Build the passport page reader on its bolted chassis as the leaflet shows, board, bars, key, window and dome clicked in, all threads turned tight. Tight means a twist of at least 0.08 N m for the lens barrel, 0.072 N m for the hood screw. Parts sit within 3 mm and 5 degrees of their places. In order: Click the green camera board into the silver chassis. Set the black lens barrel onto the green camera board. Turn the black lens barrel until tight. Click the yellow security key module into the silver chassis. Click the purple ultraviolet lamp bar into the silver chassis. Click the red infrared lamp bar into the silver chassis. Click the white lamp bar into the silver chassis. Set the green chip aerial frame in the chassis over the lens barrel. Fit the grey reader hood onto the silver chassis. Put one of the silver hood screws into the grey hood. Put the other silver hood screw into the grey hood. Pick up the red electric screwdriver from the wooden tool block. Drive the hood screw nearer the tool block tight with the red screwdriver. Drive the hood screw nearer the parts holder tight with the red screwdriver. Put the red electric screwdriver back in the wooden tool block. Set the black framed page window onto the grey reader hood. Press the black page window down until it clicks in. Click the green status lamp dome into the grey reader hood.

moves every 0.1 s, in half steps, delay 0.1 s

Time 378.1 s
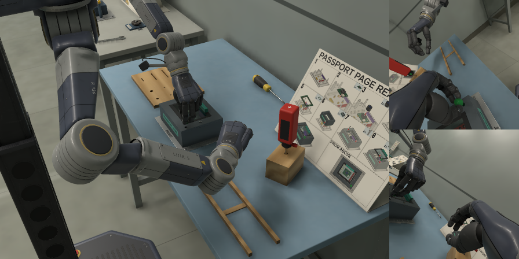C536 R517678476521574564523433570012t515533624i524560626m506560625r490540566l478539560e446616394 L481690523500600499456501590010t516468624i524442625m506444626r490457556l478458551e437597604

L497506501
L497508501499500497500
L497510501
L497510501
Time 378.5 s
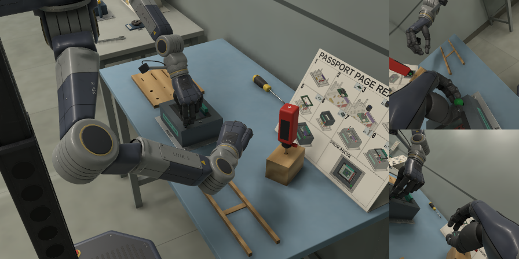C536 R516678476521574564523433570012t515533624i524560626m506560625r490540566l478539560e446616394 L481692523501600498456502590010t516468624i524442625m506444626r490457556l478458551e437599604

L497510501
L497510501
L497508501
L497508501
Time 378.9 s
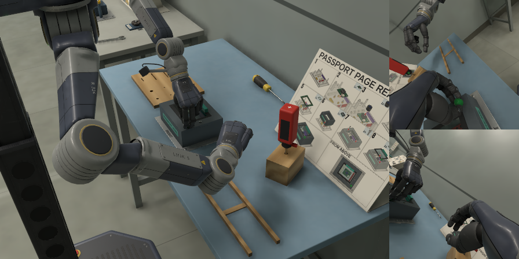C536 R516678476521574564523433570012t515533624i524560626m506560625r490540566l478539560e446616394 L481694523502600498456502590010t516468624i524442625m506444626r490457556l478458551e437600603

L497512501t501484495i498507497m499508496
L496516502t501482494i498508497
L496518502t501480493i498509497m500509496e494522499
L498520503
